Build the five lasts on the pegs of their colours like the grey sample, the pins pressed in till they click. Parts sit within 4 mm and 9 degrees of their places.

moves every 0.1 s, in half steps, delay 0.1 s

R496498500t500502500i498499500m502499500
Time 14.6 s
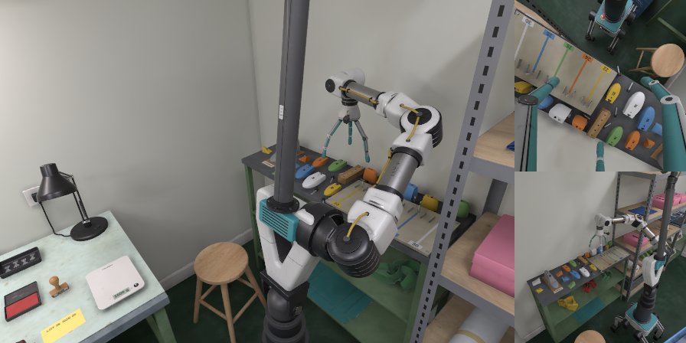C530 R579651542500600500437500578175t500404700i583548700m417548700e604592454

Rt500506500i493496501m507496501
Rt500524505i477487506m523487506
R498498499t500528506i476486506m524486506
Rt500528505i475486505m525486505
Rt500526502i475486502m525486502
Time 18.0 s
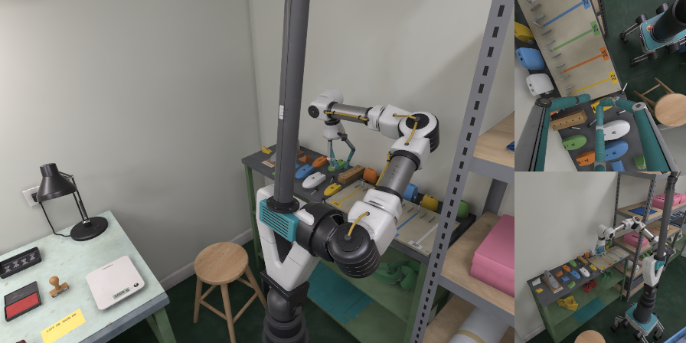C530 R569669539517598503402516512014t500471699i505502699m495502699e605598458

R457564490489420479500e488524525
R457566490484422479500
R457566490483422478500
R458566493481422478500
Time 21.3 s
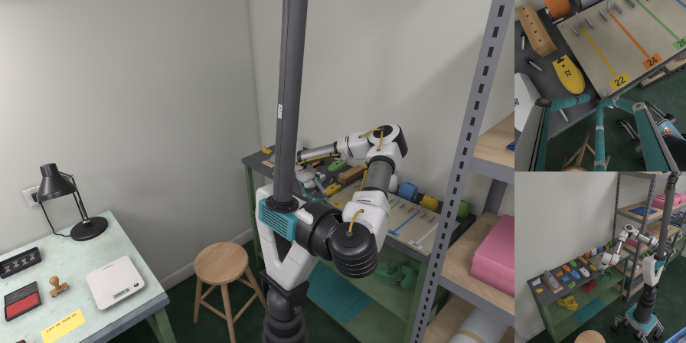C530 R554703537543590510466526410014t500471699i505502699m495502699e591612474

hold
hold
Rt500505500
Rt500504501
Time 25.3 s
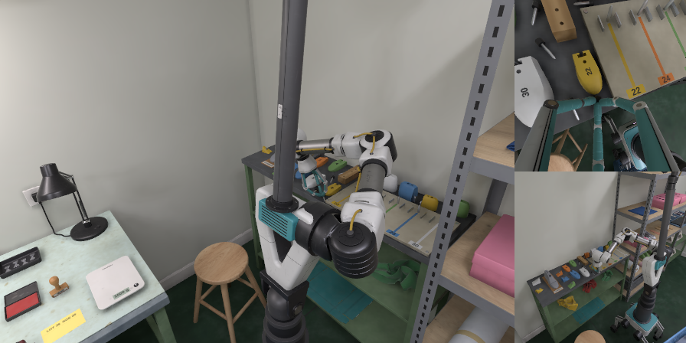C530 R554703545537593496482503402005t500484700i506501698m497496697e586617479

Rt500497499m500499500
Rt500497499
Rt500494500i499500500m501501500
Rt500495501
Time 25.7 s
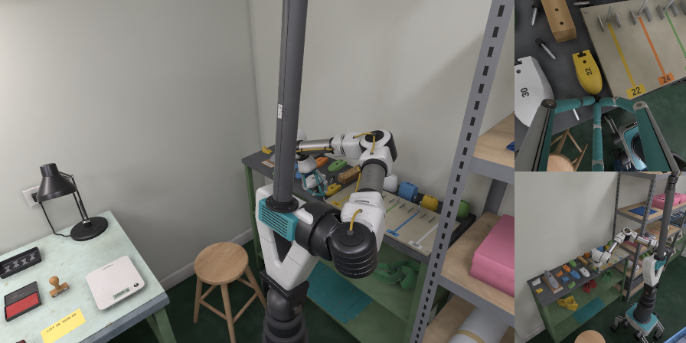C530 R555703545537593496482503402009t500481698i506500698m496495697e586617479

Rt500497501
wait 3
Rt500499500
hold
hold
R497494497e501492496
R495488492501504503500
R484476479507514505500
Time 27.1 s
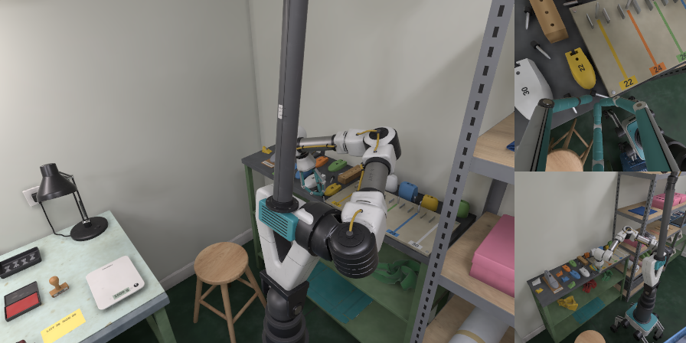C530 R550697539531595497467508406012t500475699i506501698m496496697e591612475

R435416407520572527500e548444448
R432416403515574527500
R431416405513576528500
R432420408511574528500
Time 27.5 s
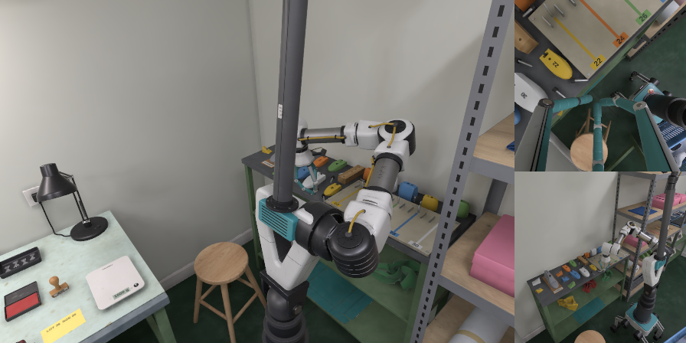C530 R537683523514599499430510429012t500475699i506501698m496496697e598603466

R438426414507568526500
R449438431505556521500e523462457
R462454449501542515500e515470467
R477472472
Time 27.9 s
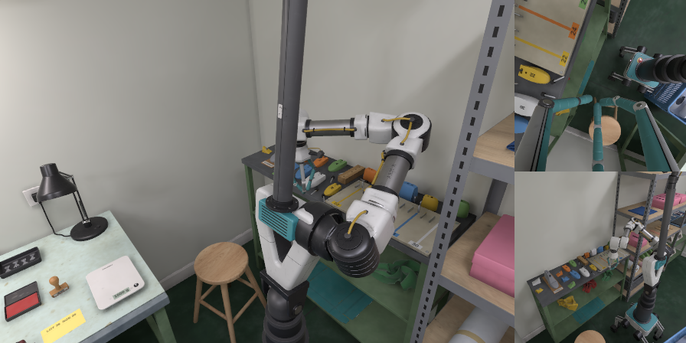C530 R529674513503600501411503454012t500475699i506501698m496496697e602597459

R486486486498512506500
hold
hold
hold
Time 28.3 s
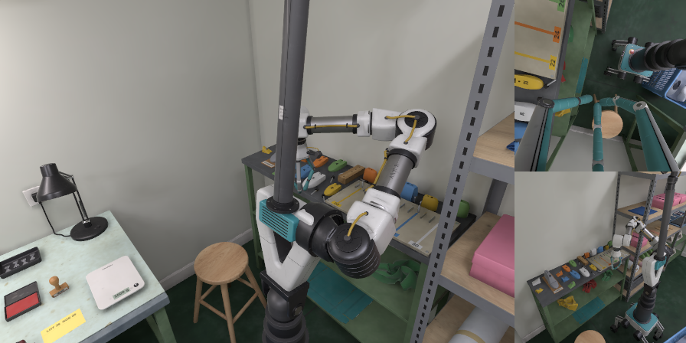C530 R527671510500600500408500461012t500475699i506501698m496496697e602595458

hold
hold
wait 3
B501497505
B505489518
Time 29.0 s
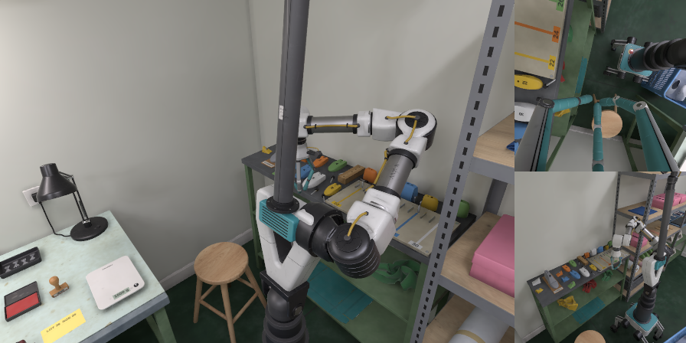C530 R527671510500600500408499460012t500475699i506501698m496496697e603596458

R497498501 B511479536
B517470552
B520464562
B520464563
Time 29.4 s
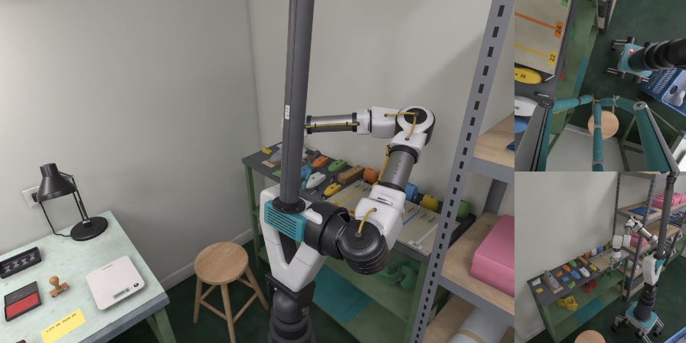C530 R526671509500600499413500450012t500475699i506501698m496496697e609596467

B518468556
B513477542
B507488523
B503499509
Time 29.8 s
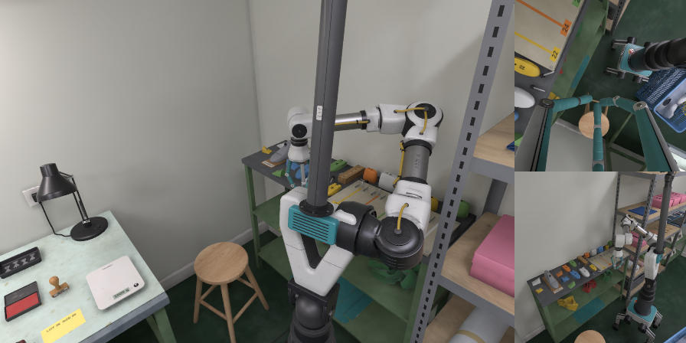C530 R528671505499600500421499438012t500475699i506501698m496496697e613596476

R488502504501500498500 B501504509
B501506518
R497500501 B502506530
B504508539
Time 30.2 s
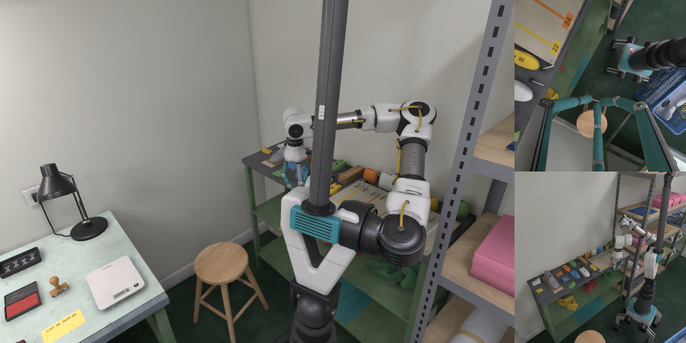C530 R520671508500600500425500434012t500475699i506501698m496496697e607596482

B504510548
B505512557
B505514564
B506517570
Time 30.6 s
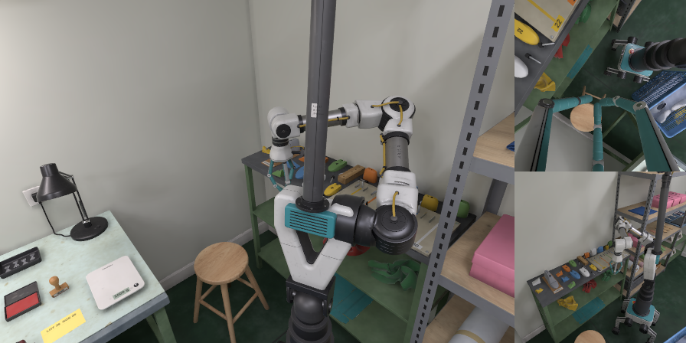C530 R504671510500600500436500423012t500475699i506501698m496496697e594595499

B506518575
B506519580
B506519583
B506520584
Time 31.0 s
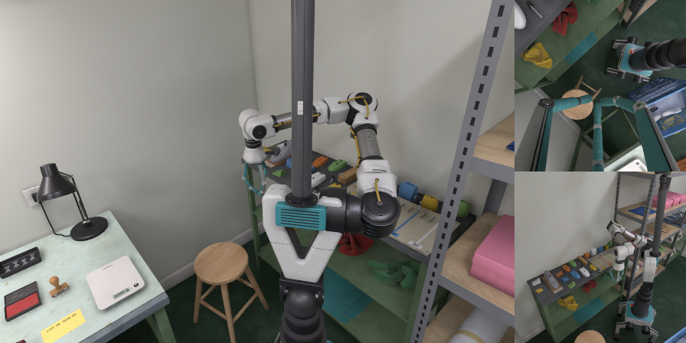C530 R477671509500600500455500411012t500475699i506501698m496496697e568595518

B506520584
B506519583
B506518581
B506518577
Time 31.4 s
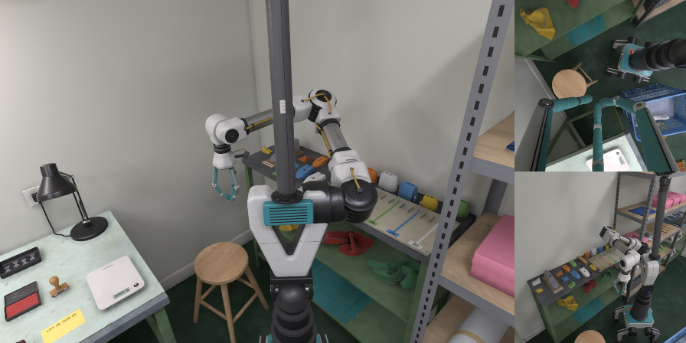C530 R454671502500600500475500403012t500475699i506501698m496496697e537595532

B506517573
B506516567
B505514560
B504512552
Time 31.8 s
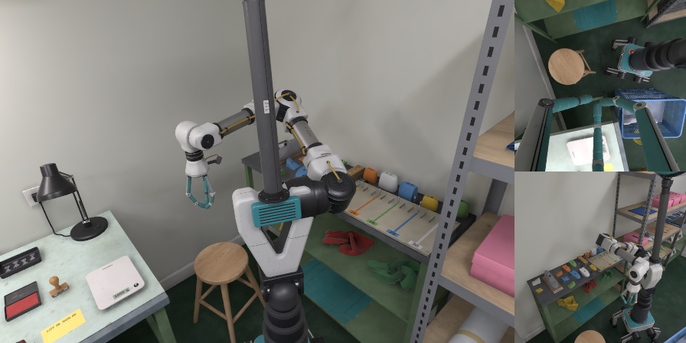C530 R433671491500600500496500400012t500475699i506501698m496496697e510595537

B503510544
B503508535
B502506526
B502503515
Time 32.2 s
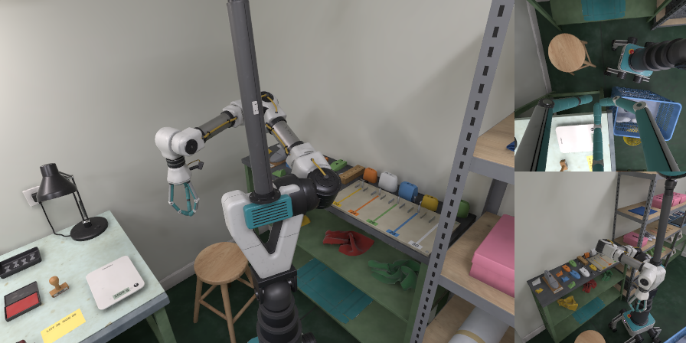C530 R422671483500600500508500400012t500475699i506501698m496496697e495595538

B503502507
R503498499 B511504508
B524510517
B539516526
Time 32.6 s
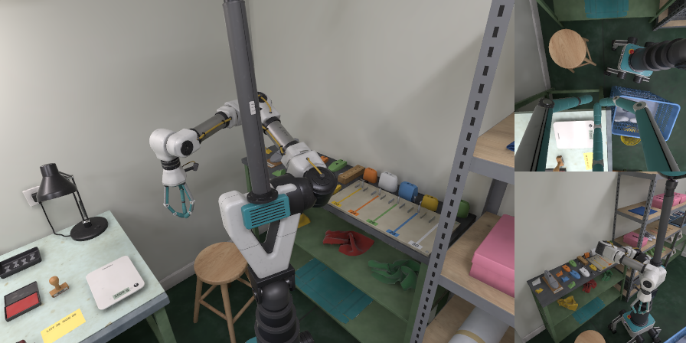C530 R419671482499600500511500401012t500475699i506501698m496496697e488595541

B548521532
B550522533
B545519531
B534513524
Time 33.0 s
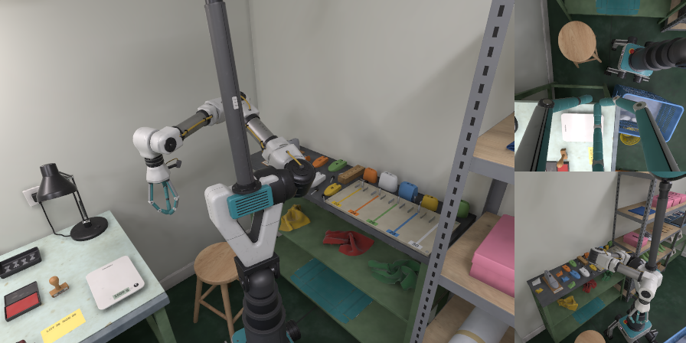C530 R398672490500600500520500402012t500475699i506501698m496496697e461596554

B519506513
hold
hold
hold
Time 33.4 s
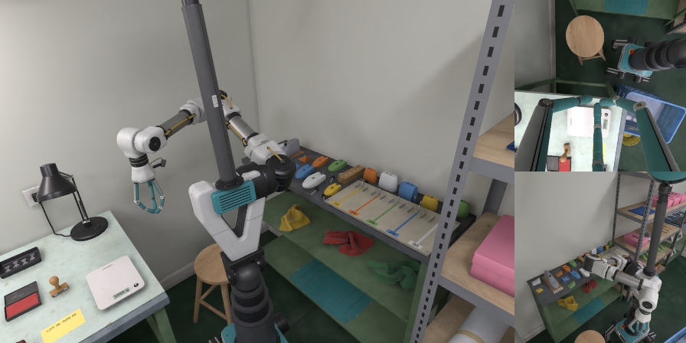C530 R392671492500600500523500403012t500475699i506501698m496496697e457595558

hold
hold
hold
hold
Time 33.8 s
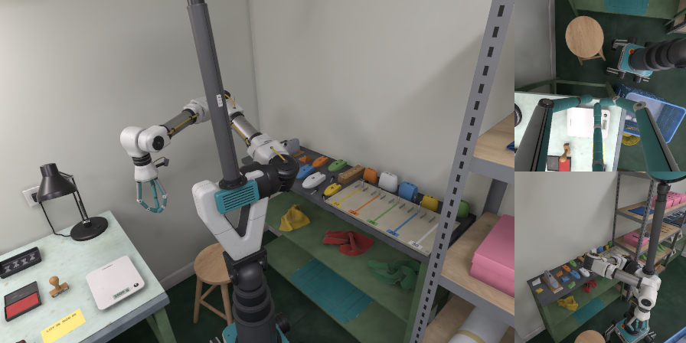C530 R393671493500600500523500403012t500475699i506501698m496496697e456596558

hold
hold
R500496496
R504486491491500501500
R507470481479500505500
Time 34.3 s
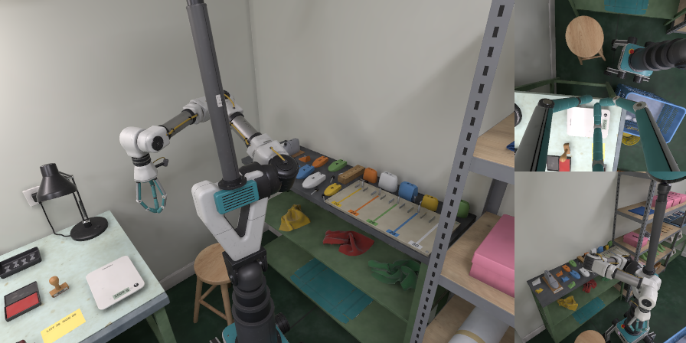C530 R392671492500600500523500403012t500475699i506501698m496496697e456596558

R517446466460500508500
R525422452442500512500
R530400443428502515500e568566579
R533386442421502517500e576576580
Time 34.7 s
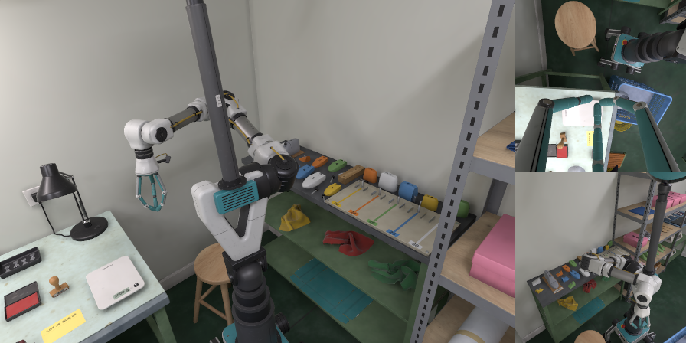C530 R395661484494596474524476406012t500475699i506501698m496496697e464602567

R531376452423502522500
R531368463426504525500
R527362474431504529500e578580560
R525358486435506531500e573576549
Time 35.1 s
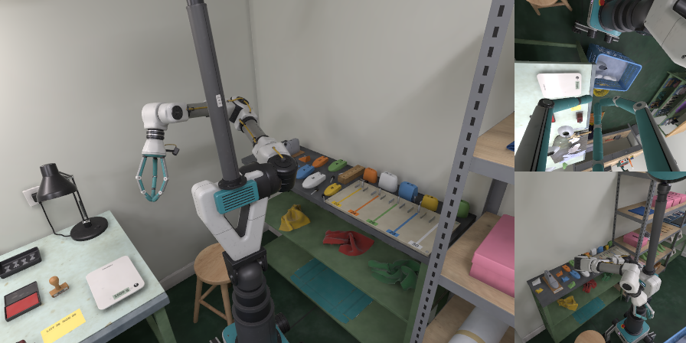C530 R399643476484580442527447420012t500475699i506501698m496496697e476613578

R524358494439506530500e568570541
R525358503443508532500e566570536
R525360512447508533500e565566531
R526360521450510535500e565562527
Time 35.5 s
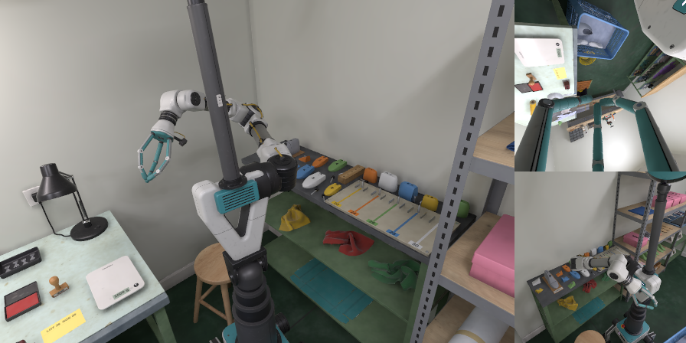C530 R402616474468550419536428441012t500475699i506501698m496496697e487623584

R529360526452510535500e562556522
R530360528456512537500
R533362532458512537500
R538366536460512538500e553552514
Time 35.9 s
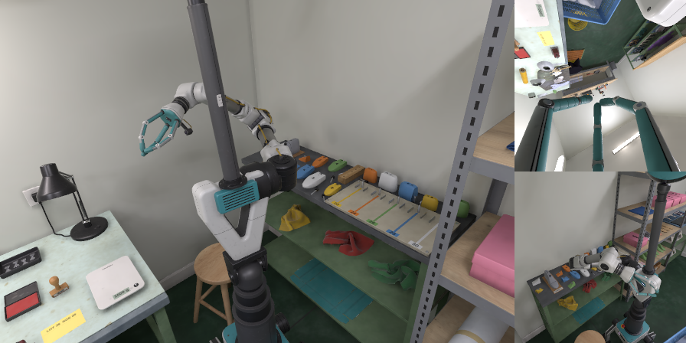C530 R406595478457525413546423455012t500475699i506501698m496496697e496630587

R545368540464512540500e553548512
R549370544465512540500e557538509
R554372544467512541500
R556374543467512541500
